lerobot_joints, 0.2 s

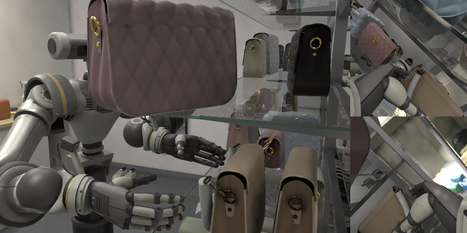R joints 48 47 -14 74 104 -39 40, 711 -347 123, 40 92 -3, 91 -40 -4, 81, tips 13 -10 103, 18 89 104, 3 90 105, -11 90 102, -24 88 86. L joints 101 -4 -103 84 -164 92 14, 658 -160 126, 86 -50 -10, -49 -86 10, 81, tips 13 10 103, 18 -89 104, 3 -90 105, -11 -90 102, -24 -88 86. Torso joints 284. Camera 1034 -716 339, -62 76 -19, 78 63 0
{"right_j1.pos": 48.3, "right_j2.pos": 46.9, "right_j3.pos": -14.0, "right_j4.pos": 73.9, "right_j5.pos": 103.7, "right_j6.pos": -39.5, "right_j7.pos": 39.8, "right_grip.pos": 100, "right_thumb_x.pos": 12.5, "right_thumb_y.pos": -10.4, "right_thumb_z.pos": 103.3, "right_index_x.pos": 17.7, "right_index_y.pos": 89.0, "right_index_z.pos": 104.3, "right_middle_x.pos": 3.3, "right_middle_y.pos": 89.6, "right_middle_z.pos": 105.3, "right_ring_x.pos": -10.5, "right_ring_y.pos": 89.9, "right_ring_z.pos": 102.2, "right_little_x.pos": -23.7, "right_little_y.pos": 87.8, "right_little_z.pos": 85.8, "left_j1.pos": 101.4, "left_j2.pos": -4.0, "left_j3.pos": -103.1, "left_j4.pos": 83.9, "left_j5.pos": -164.5, "left_j6.pos": 91.6, "left_j7.pos": 14.2, "left_grip.pos": 100, "left_thumb_x.pos": 12.6, "left_thumb_y.pos": 10.3, "left_thumb_z.pos": 103.3, "left_index_x.pos": 17.7, "left_index_y.pos": -89.0, "left_index_z.pos": 104.3, "left_middle_x.pos": 3.3, "left_middle_y.pos": -89.5, "left_middle_z.pos": 105.3, "left_ring_x.pos": -10.6, "left_ring_y.pos": -90.1, "left_ring_z.pos": 102.1, "left_little_x.pos": -23.6, "left_little_y.pos": -87.9, "left_little_z.pos": 85.7, "t1.pos": 284.4}

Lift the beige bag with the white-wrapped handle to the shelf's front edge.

{"right_j1.pos": 56.3, "right_j2.pos": 40.6, "right_j3.pos": -16.7, "right_j4.pos": 63.1, "right_j5.pos": 102.2, "right_j6.pos": -41.3, "right_j7.pos": 34.9, "right_grip.pos": 100, "right_thumb_x.pos": 12.5, "right_thumb_y.pos": -10.3, "right_thumb_z.pos": 103.3, "right_index_x.pos": 17.8, "right_index_y.pos": 89.0, "right_index_z.pos": 104.3, "right_middle_x.pos": 3.3, "right_middle_y.pos": 89.6, "right_middle_z.pos": 105.3, "right_ring_x.pos": -10.6, "right_ring_y.pos": 89.9, "right_ring_z.pos": 102.2, "right_little_x.pos": -23.7, "right_little_y.pos": 87.8, "right_little_z.pos": 85.8, "left_j1.pos": 101.6, "left_j2.pos": -3.4, "left_j3.pos": -104.8, "left_j4.pos": 77.1, "left_j5.pos": -164.2, "left_j6.pos": 84.0, "left_j7.pos": 13.8, "left_grip.pos": 100, "left_thumb_x.pos": 12.6, "left_thumb_y.pos": 10.3, "left_thumb_z.pos": 103.3, "left_index_x.pos": 17.8, "left_index_y.pos": -89.0, "left_index_z.pos": 104.3, "left_middle_x.pos": 3.3, "left_middle_y.pos": -89.5, "left_middle_z.pos": 105.3, "left_ring_x.pos": -10.6, "left_ring_y.pos": -90.1, "left_ring_z.pos": 102.1, "left_little_x.pos": -23.6, "left_little_y.pos": -87.9, "left_little_z.pos": 85.7, "t1.pos": 285.0}
